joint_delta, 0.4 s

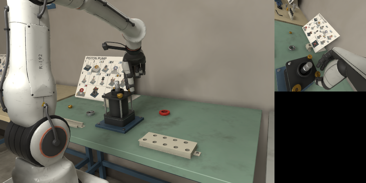R joints 2 2 110 19 49 -68, 601 71 169, -1 -1 -100, 83 56 -1, 34, tips 15 35 177, 33 91 178, 9 90 177, -14 57 94, -30 56 84. Torso joints 406. Base. Camera -225 -461 432, 82 49 -28, 50 -86 -5

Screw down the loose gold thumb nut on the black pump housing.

R502461544508497496488t511513498i500500500m500500500r500500499l500500500 B500500501
